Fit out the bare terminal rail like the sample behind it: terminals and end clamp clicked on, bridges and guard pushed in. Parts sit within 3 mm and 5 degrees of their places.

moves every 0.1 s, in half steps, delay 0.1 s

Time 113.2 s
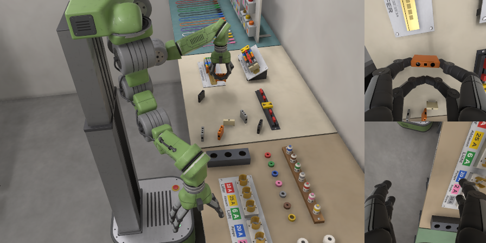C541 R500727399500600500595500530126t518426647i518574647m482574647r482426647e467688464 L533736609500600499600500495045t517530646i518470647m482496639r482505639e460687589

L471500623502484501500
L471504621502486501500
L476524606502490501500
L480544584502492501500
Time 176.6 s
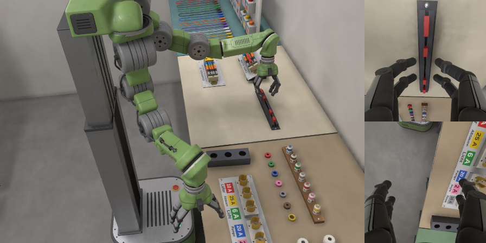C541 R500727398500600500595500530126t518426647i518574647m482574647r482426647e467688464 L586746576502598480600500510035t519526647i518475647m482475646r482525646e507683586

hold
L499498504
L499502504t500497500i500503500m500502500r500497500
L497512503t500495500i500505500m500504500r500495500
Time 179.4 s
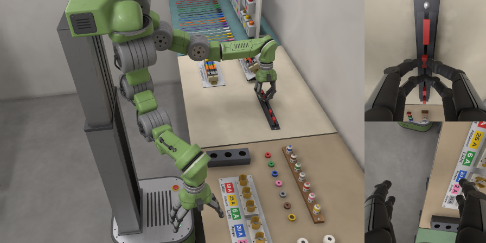C541 R500727399500600500595500530126t518426647i518574647m482574647r482426647e467688464 L585751577502598480600500509003t519507644i518489645m482494645r482503645e507684587

L497452501
L490434512
L477426528
L456440554
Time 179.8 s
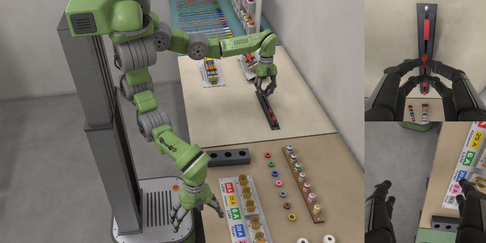C541 R500727398500600500595500530126t518426647i518574647m482574647r482426647e467688464 L583739580502598480600499509003t519507644i518489645m482494645r482503645e505683588

L438470579
L427494593
L424500598
L422502597
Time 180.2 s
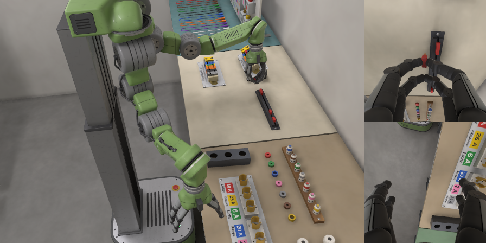C541 R500727399500600500595500530126t518426647i518574647m482574647r482426647e467688464 L571735596503598480600499509003t519507644i518489645m482494645r482503645e493686594

L422502597
L424500596
L422500595
L422502595t500461468i500554444
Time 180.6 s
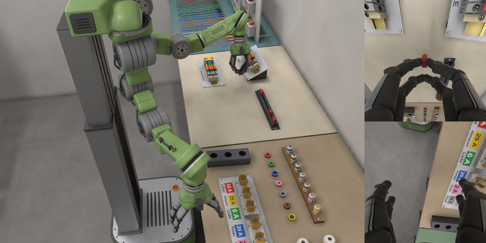C541 R500727399500600500595500530126t518426647i518574647m482574647r482426647e467688464 L555735616503598480600499509003t519507644i518489645m482494645r482503645e482687600

L422502597
L424502598
L422502597
L425502594
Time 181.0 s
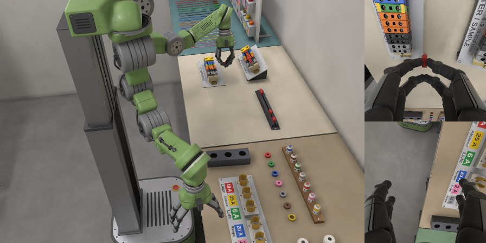C541 R500727399500600500595500530126t518426647i518574647m482574647r482426647e467688464 L539735637503598480600499509003t519507644i518489645m482494645r482503645e475686606

L429502587
L443510570
L464522543
L481524521
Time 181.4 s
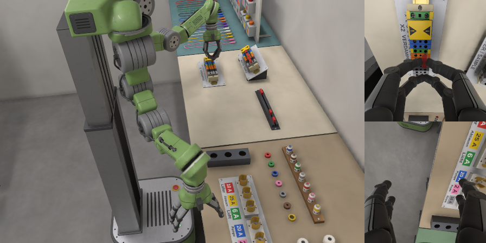C541 R500727399500600500595500530126t518426647i518574647m482574647r482426647e467688464 L526737654503598480600499509003t519507644i518489645m482494645r482503645e472685611

hold
hold
hold
L498500499
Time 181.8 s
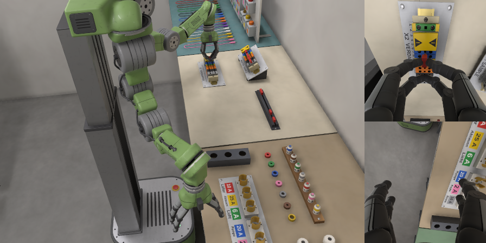C541 R500727399500600500595500530126t518426647i518574647m482574647r482426647e467688464 L524739656502598480600500509003t519507644i518489645m482494645r482503645e472686611

L500502500501500504500
L502506501499500510500
L504508501498500514500t499462469i500554443
L502510501
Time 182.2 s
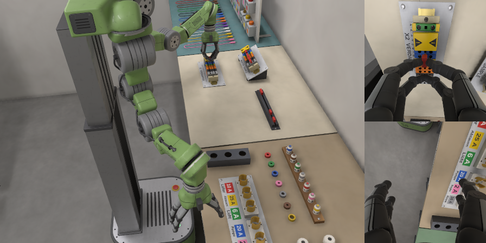C541 R500727399500600500595500530126t518426647i518574647m482574647r482426647e467688464 L525740656497598480599505509003t519507644i518489645m482494645r482503645e475684613

L500510500
L496510499
L496510499
L496514499
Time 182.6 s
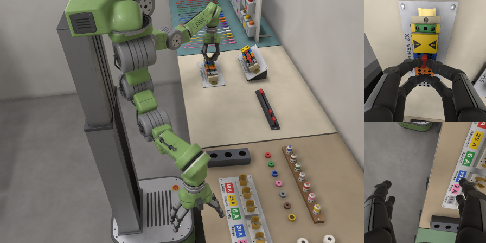C541 R500727399500600500595500530126t518426647i518574647m482574647r482426647e467688464 L525742656495598480599507509003t518507644i518489645m482494645r482503645e475685613

L498516499
L498518499
L499518497
L497520497t501462471
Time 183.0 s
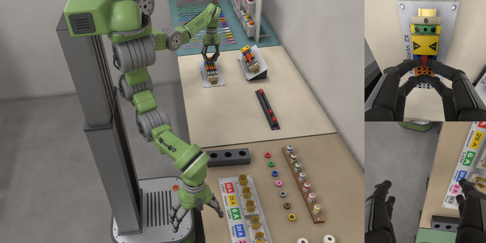C541 R500727399500600500595500530126t518426647i518574647m482574647r482426647e467688464 L525744656495598480599507509003t517506644i518488644m482494645r482503645e475686613

L497522497
L496522499
L496516499
hold
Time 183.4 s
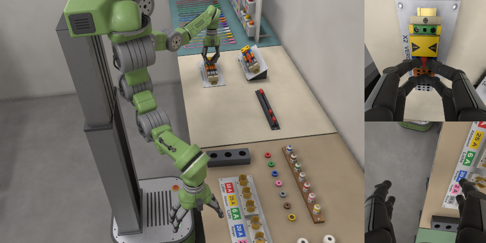C541 R499727398500600500595500530126t518426647i518574647m482574647r482426647e467688464 L525746656495598481599507509003t518506644i518488644m482494645r482503645e475687613

hold
L498508499498500499500t500469478i500549458m500546459r500454456
L497500501500500500500t500487493i500524488m500522488r500478487
L497498501t500501500i500500501m500501500r500500501
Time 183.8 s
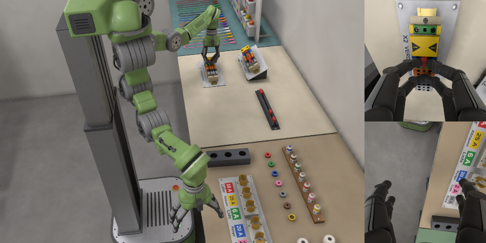C541 R500727399500600500595500530126t518426647i518574647m482574647r482426647e467688464 L525745656495598481599507509004t518508644i518488645m482494645r482503646e475687613

L500494500i500499500m500499500r500501500
L504476495t500501499i500499499m500499499r500501499
L514458483t500501499i500499499m500499499r500501499
L536462457t500505501i500496500m500495500r500505500
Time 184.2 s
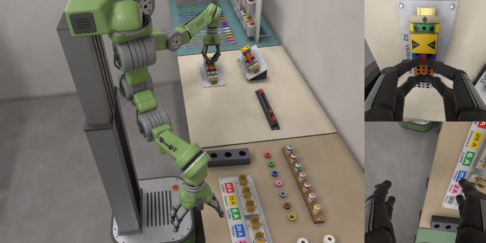C541 R500727399500600500595500530126t518426647i518574647m482574647r482426647e467688464 L528740654495598481599507509008t518510644i518485645m482491645r482506646e475684612

L559478432499500497500t500513502i500488502m500487501r500516501
L573490420t500514502i500487502m500485501r500518501
L576496415499500497500i500492501
L577498413499500496500t500505501i500498500r500507500
